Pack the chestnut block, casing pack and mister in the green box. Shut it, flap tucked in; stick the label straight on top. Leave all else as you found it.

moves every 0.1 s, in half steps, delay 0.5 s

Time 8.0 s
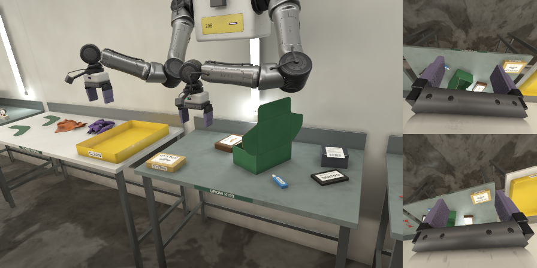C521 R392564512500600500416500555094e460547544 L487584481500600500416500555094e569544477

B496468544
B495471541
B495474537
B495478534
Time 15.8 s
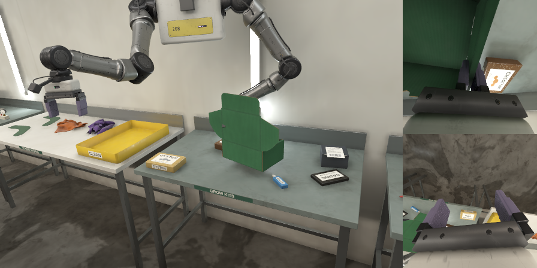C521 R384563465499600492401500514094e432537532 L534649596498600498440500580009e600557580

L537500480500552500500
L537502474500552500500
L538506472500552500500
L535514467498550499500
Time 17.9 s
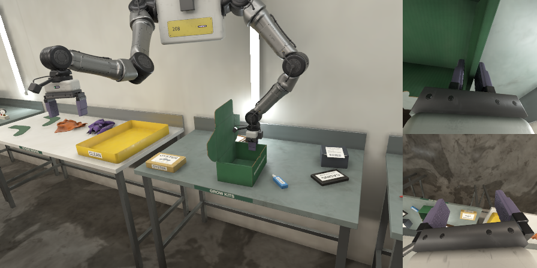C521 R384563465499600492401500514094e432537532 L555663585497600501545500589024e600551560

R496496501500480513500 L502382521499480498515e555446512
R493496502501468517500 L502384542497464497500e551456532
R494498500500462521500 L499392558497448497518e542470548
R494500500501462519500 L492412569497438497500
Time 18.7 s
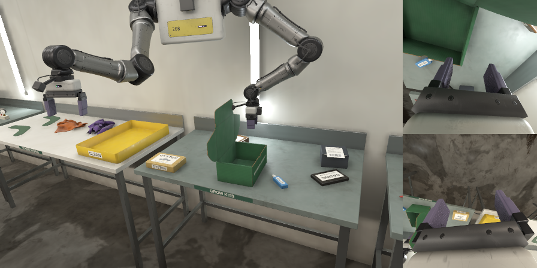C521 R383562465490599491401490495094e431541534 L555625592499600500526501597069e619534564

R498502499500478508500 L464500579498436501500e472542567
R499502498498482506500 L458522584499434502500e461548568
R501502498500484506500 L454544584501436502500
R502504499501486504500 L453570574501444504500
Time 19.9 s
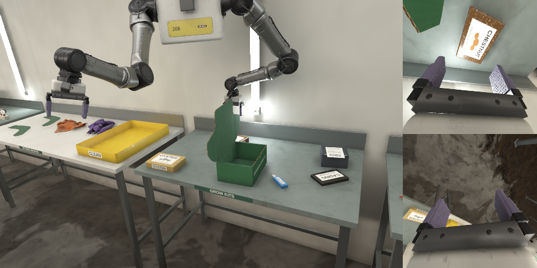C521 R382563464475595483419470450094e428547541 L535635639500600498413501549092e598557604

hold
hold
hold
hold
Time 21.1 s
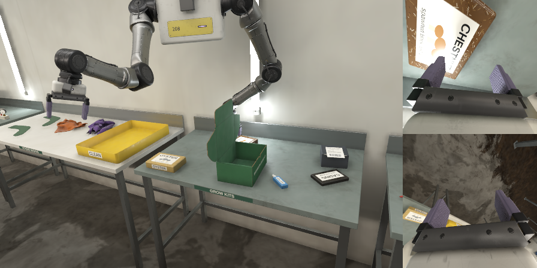C521 R382564464475595482419470449094e428548541 L532662642500600499409500541092e585564608

R492552583510482524500 L552492451479462508500e540476493
R494538575505482504500 L554524437500458506500
R497520551503486490500 L541540439514466502500
R501510532502490488500 L526538462519478499500
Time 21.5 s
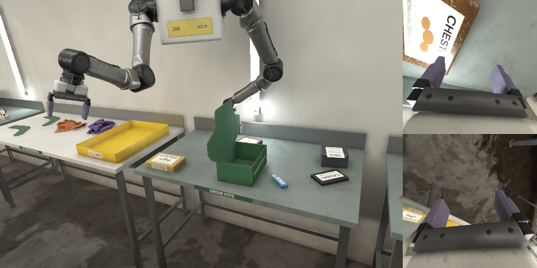C521 R382565469465592483425462446094e430554548 L534657641498600490407502536092e591560611

R500502513500496492500 L508524479513490500500
L502508494
hold
hold
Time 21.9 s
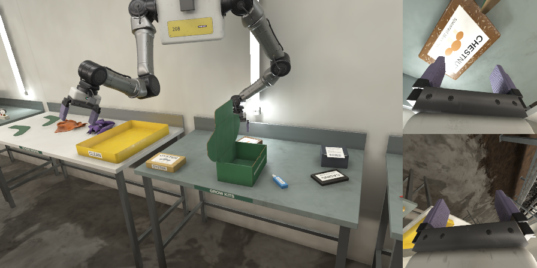C521 R380574485456588482438456435094e431564564 L545658630498598480400500509092e598557607

hold
hold
R501502504499498502500 L518494510498506506500
R500504506501496502500 L531492514497510510500
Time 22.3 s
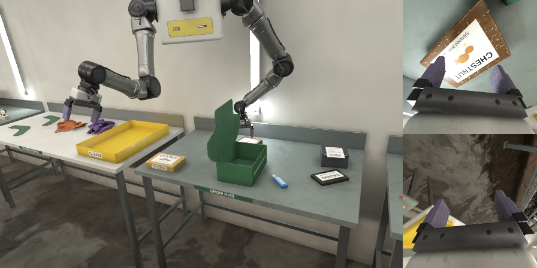C521 R381575488461590481438459433094e430565565 L547662626499599487400500502092e598557605

R501502502504492499500 L522504496496512501500
R500492494505490497500 L494522471493510494500
L485538473495504494500e468524488
R501498498502498499500 L496542493
L504534501
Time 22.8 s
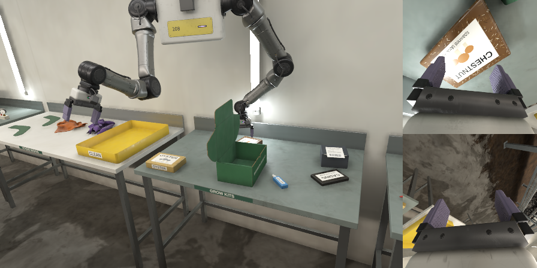C521 R380575489460590481439459432094e430565566 L549661627496599486400497505092e601555606

L500526500
hold
L500508500
hold
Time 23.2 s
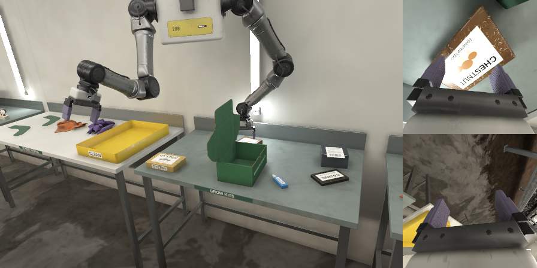C521 R380574488462591482442461428094e429565565 L550667624498599483401499511092e595559604

hold
L481508513500506500500
L462510528498510499500
L439510542498514499500
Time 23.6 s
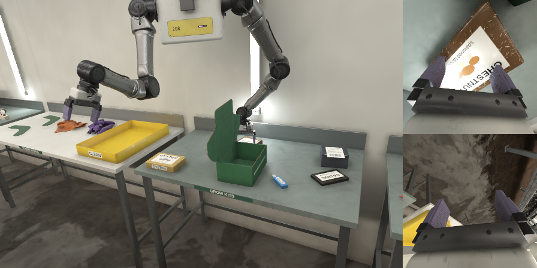C521 R381575488463591482442462428094e429565565 L550670624498599484401500511092e594560605

L428510545500516500500e443526523
L419510541500516500500e436526518
L416510531498518501500e434524518
L413510526498518501500e432522517
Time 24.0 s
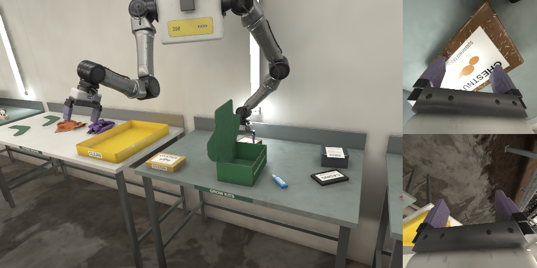C521 R381575488463591482442462428094e429565565 L547670626498599484401500514091e591561606

L411510519500518500500e431522513
L410510509500518500500e429520508
L410510500498516501500e429518506
L418510496498514501500e432514503
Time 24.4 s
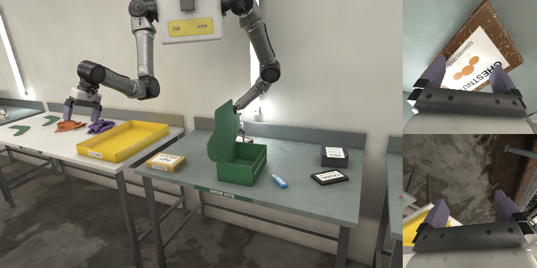C521 R381575488463591482442462428094e429565565 L532670635496599484404500526091e580566610

L427506493498512501500
L455490489498508501500
L481474492
L502478499
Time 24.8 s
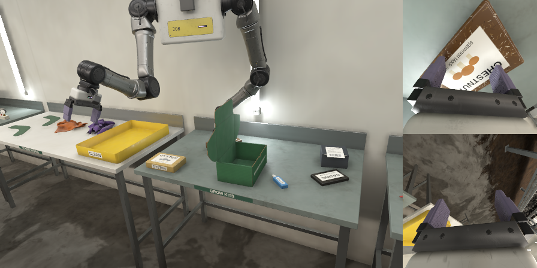C521 R381575488463591482442462428094e429565565 L514670639494599486408500539091e567570613

hold
L498498499
hold
L501496502
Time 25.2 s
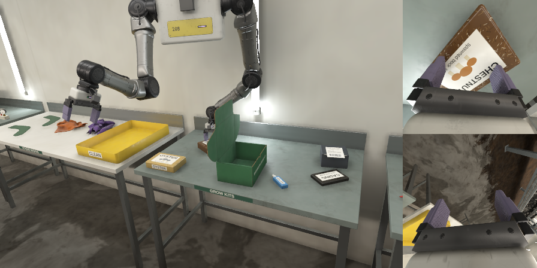C521 R380575488463591482442462428094e429565565 L503668637493599485410500544092e562571612

L503476503
R501500504499500502494 L507454504500498500494
R507490519500498513500 L510450501496496501500e536492498
R515480540501498525488 L509460497489494501488
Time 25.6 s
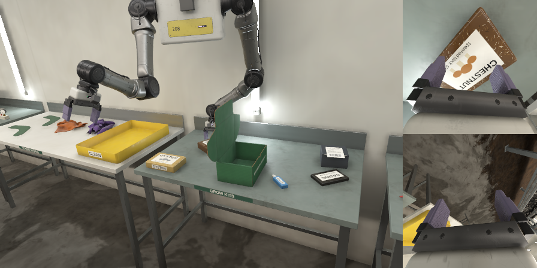C521 R381575488463591482442462428094e429565565 L504666638493599485410500544092e563570612

R524478568503496540500 L511476491484490504500
R533484591504496551492 L517488493480488504487
R544494605504496556500 L521496492479486506500
R547500608502498555494 L521500492479484506495
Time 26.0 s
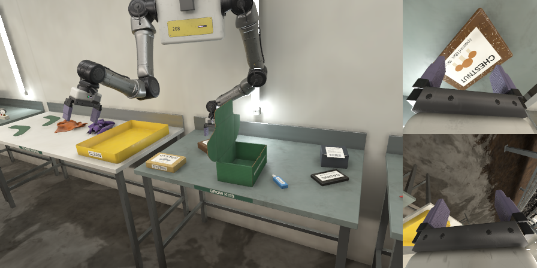C521 R381574490459590482444460428094e430566567 L505658638493598484410500543092e569569612

R551508607500498548500 L523504492481484507500
R553514608499498544495 L520506497485484508494
R554522606499500537500 L521508498489482507500
R557528603500500529494 L521508500491482508494
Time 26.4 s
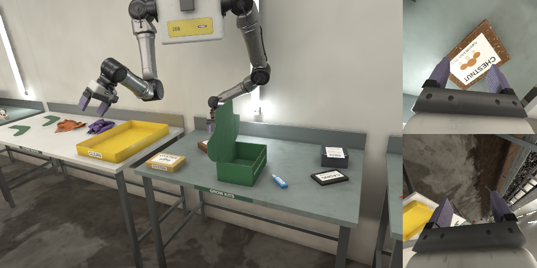C521 R388570508431570482463445425077e433573588 L508655636491595470406502535075e572567615

R560534599499502523500 L520508502494484507500
R560538599499502516493 L522508504496484507493
R559544595497502510500 L522508504500484508500
R560550593497504503492 L522510509502484507493
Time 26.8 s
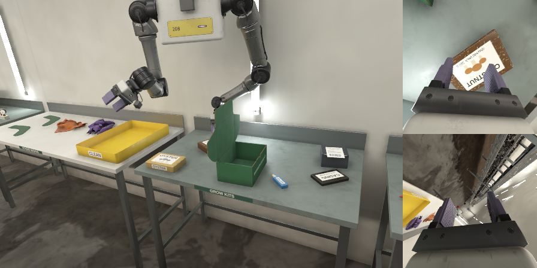C521 R400573531412544481483436425066e436574618 L513656635491590458402500522064e573566618

R562556592497506497500e520464573 L520510510505484506500
R561560589497506491491 L518508510507484506491
R560564587496506486500 L519508512507482506500e507498498
R564568586496506480500 L521508515509482505500
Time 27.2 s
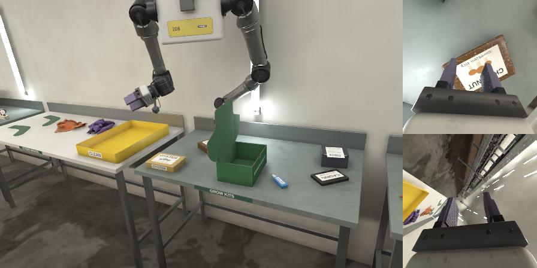C521 R413581553407533481491433426052e441568641 L518658636491589454401495510051e574565620

R565572584495508474500 L518508516511484505500
R561574581497510470500 L518508516513484504500
R564578578496510465500 L518508516515484505500
R565582576495510461500 L519506520518482503500
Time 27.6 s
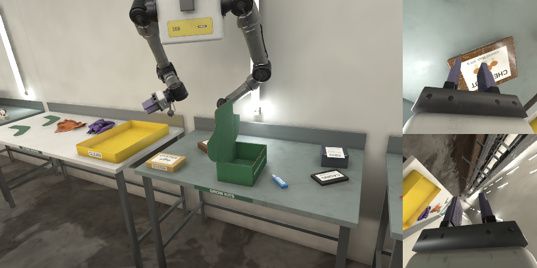C521 R426593572409537484485431429035e445560656 L522660638493590457401490497035e575565621

R566584574497510455500 L518506522518482503500
R566588572496510451500 L516506524518484501500
R565590568496512449500 L517506522518484501500
R566592566497512447500 L516504524518484501500
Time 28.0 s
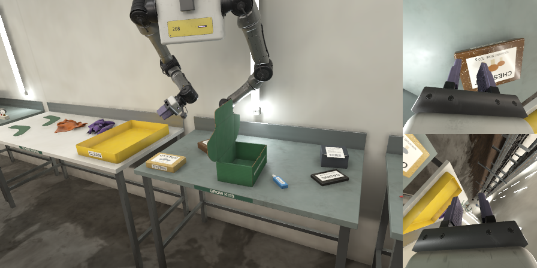C521 R441610590418556488465434433035e450552665 L526662642494594465402488483035e578564621

R567592562496512444500 L518504524519484499500
R566594559497514441500 L515502525521484500500
R565596555497512441500 L515502527521486500500
R561596547496512443500 L515502527519486499500
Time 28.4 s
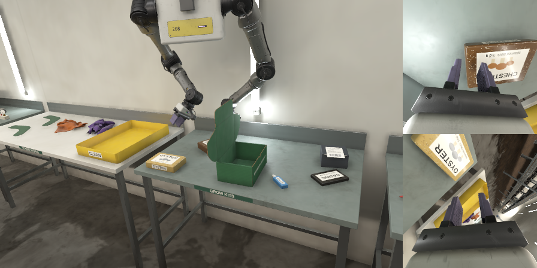C521 R455629606441580491439449439035e450547670 L530663647497597478406490469035e580562622

R547582537497510453500 L510500522515490498500e506500493
R531564522500506466500 L505500512511494499500
R516536509499502483500 L501500504
hold
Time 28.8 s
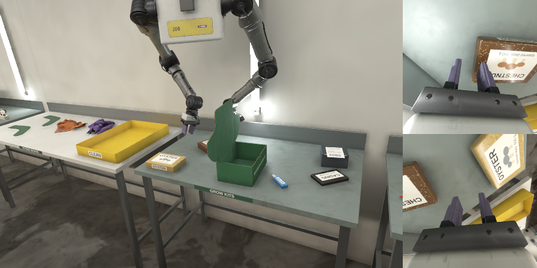C521 R470650619479597493418478447035e446548671 L534663652499600493410495457035e583561622

L501500502
hold
hold
hold
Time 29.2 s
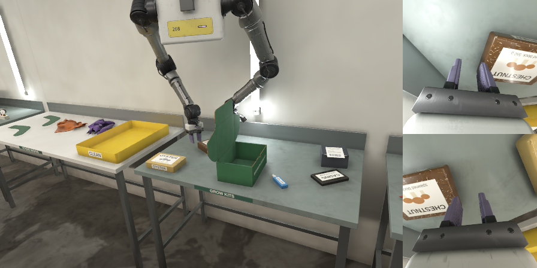C521 R477663625503600492412499452035e442553666 L535663655499600501412500452035e584561622

R502524501501498498500 L497522503500498500500
R504546499 L493546504
R504548499 L489550501
R508540502 L490542497
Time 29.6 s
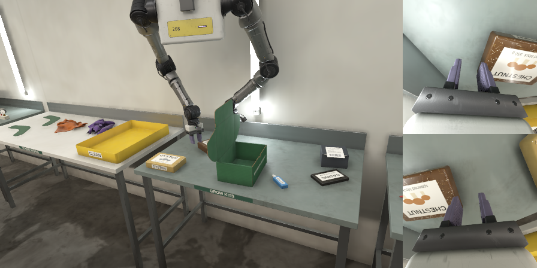C521 R477663625504600492412499452035e442553666 L535663656499600501412500452035e584561622

R512524508 L489524497
R514508508 L486508492
R510500507 L491500495
L491500495500498500500
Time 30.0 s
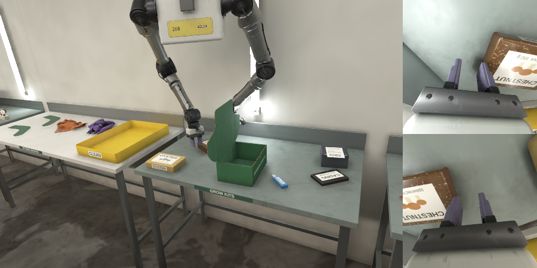C521 R478671625504600492413500451035e444557660 L534671656499600501413500451035e577563623

hold
hold
R510486507 L490486493
R512470508 L486470492e522496490
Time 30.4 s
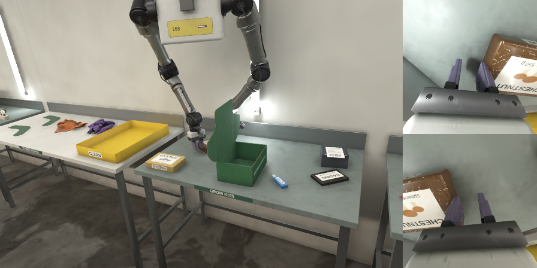C521 R480674626504600492413499451033e446558658 L532674656500600501413500451033e573564623

R512444508 L486446492499500502500
R507426504e474464551 L481428488
R499410498501502496500 L473412477497502503500
R486404485499504496500 L463406462497504503500e548482485
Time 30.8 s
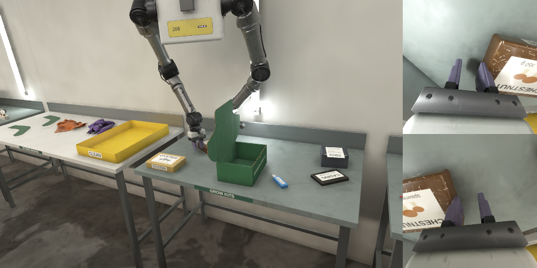C521 R480673626504600492413499451033e446558659 L532673655501600501413501451032e574564623

R473408471497506495500 L452412444497506503500e534492477
R464418458495508494500 L444422429495508503500e521500473
R459430450495508494500 L439432419494508505500e507506469
R456438445495510494500 L438440413494510505500e500512465
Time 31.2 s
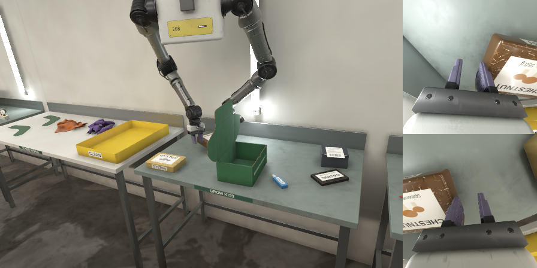C521 R479659625503600492412499452032e441551668 L531659654502600501412502452031e585560622

R457444441495510494500 L440446407494510505500e493516460
R458450439495510494500 L441450405495510503500e487518459
R461454436495510494500 L441452403495510503500e482520457
R461458434495512494500 L442456399495512503500e479522452
